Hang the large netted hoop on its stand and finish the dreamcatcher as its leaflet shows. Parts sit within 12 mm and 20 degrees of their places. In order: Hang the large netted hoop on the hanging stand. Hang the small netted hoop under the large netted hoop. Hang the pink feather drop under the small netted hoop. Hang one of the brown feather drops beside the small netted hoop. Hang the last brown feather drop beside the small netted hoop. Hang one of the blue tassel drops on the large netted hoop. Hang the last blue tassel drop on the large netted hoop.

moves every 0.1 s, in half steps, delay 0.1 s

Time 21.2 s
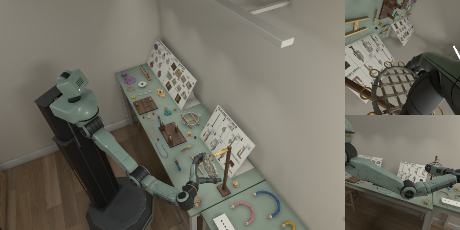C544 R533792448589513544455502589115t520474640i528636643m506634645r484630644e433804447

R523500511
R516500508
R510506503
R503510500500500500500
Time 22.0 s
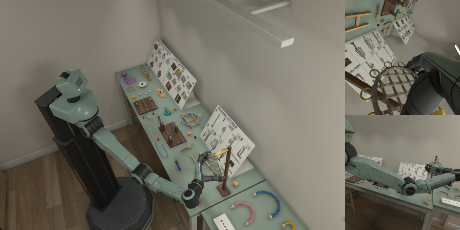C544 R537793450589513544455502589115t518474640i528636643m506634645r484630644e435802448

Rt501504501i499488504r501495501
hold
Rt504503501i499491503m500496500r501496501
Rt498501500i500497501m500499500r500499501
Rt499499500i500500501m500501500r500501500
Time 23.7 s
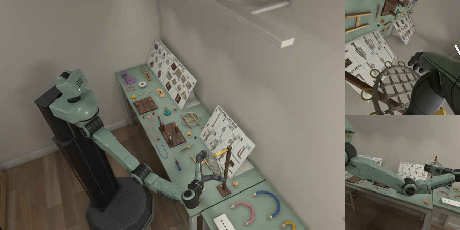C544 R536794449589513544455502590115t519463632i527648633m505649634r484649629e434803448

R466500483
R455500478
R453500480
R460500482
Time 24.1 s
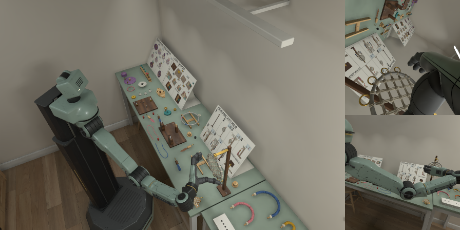C544 R527794445589513544456502590115t519463632i527648633m505649634r484650629e429808446

R471500487
R481500491
R492500496
hold
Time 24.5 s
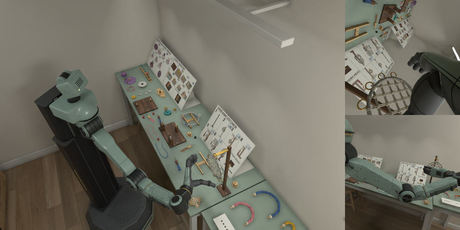C544 R523794443589513544456502590115t519463632i527648633m505649634r484650629e427810445

R500500500
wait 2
Rt501502502i499497503m500491503r500498501
Rt501508507i496490509m500456504r499476507
Rt501515512i494482513m501420483r500425497
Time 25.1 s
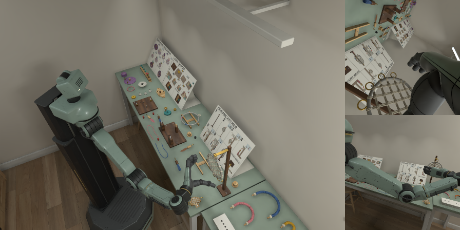C544 R523794443589513544455502589115t520466635i526645637m505632638r484642632e427810445

Rt499519512i494481511m502424462r501411468
Rt501515508i497486507m502455459r502436448
Rt500509503r502474460
Rm501496491r502494482
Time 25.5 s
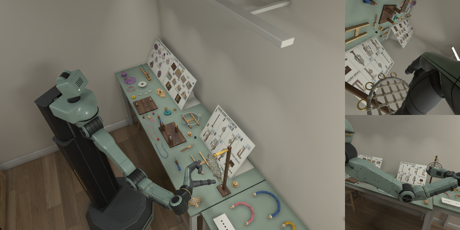C544 R523794443589513544455502589086t520486647i520626648m507554596r485550588e427810445

Rm500498493r501499493
R497500500t499504501i499498500m500499495r500500495
R487504492501504502500t499507501i499495501
R474512484501512504500t500509501i500493501
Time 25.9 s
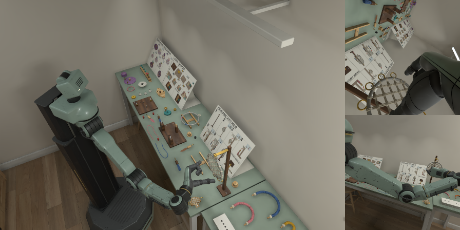C544 R522794442589513543457502590078t519490648i519622649m508553590r486549580e426811445

R470528479501526512500t500510501i500491501
R474542482501540519500i500490501
R481548487505548521500t500506500i500490500
R485548493508552521500i500490500
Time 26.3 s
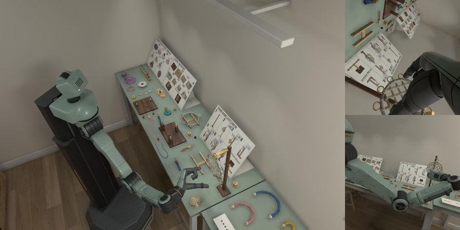C544 R517803437595525517483496598060t520502650i520609650m508553590r486549580e415825451

R487550499508554521500t500502498i500496500
R490548503510554520500t500505500i500496500
R489548505511554519500t500505500i500497500
R487548509513554518500t500505500
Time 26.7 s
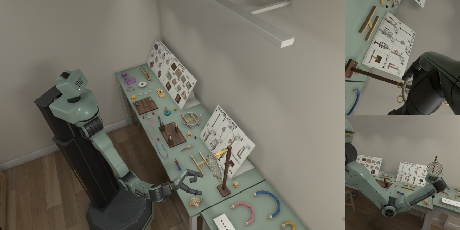C544 R514814435590540481525489596052t520507649i520603650m508553590r486549580e406839464

R485548511514556517500t500504500
R485546511513556515500i500496500m500500499r500500499
R484542509512554513500t500501500i499500500m501500500r501500500
R486542508512552513500i500501500
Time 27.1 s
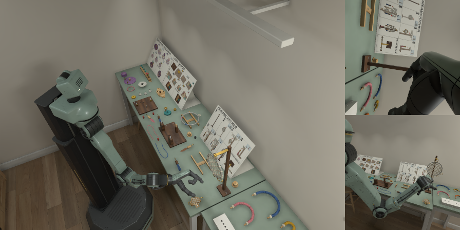C544 R510825436569554452564485575047t520510649i519600650m508553589r486549579e398848478

R489542505513552515500
R492542503515550514500m499500500
R498542501514550512500r499500500
R504542499513552515500
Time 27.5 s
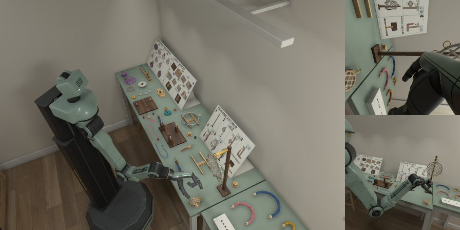C544 R506834436541566437589486544048t520510649i520602650m508553590r487549580e397850486

R511542502513552515500
R517540503513554515500
R521534505513556515500
R521528509512558513500
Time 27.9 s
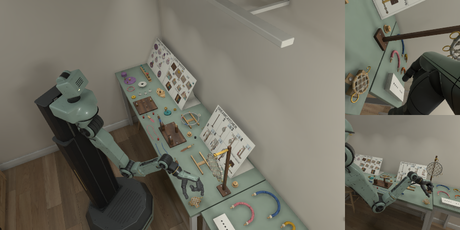C544 R507842435511574434599493508048t520510649i520602650m507553590r486549580e403848489

R522522514508558511500
R521516519504558509500
R520512525502554506500
R519514526500550503500
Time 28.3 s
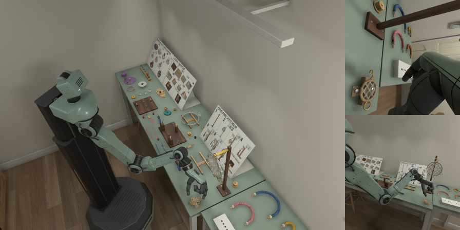C544 R511847439475578442592500460048t520510649i520602650m507553590r486549580e421839494

R511520519497534502500
R505526511496518501500
R501518504
R500506503
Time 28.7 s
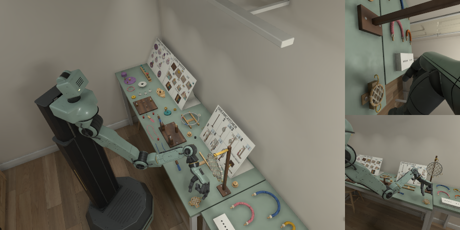C544 R512852442465576446583499444048t520510649i520602650m507553590r486549580e425836496

hold
hold
R494534495501502502500
R487564489501506502500
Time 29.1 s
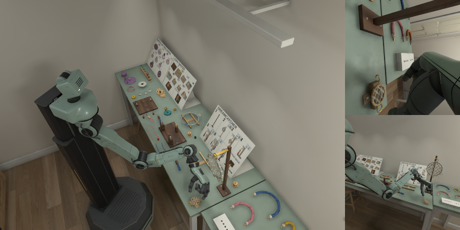C544 R511854442464576447583500444048t520510649i520602650m507553590r486549580e424837496

R489566491
R491550494
R495536496502500499500
R498526497
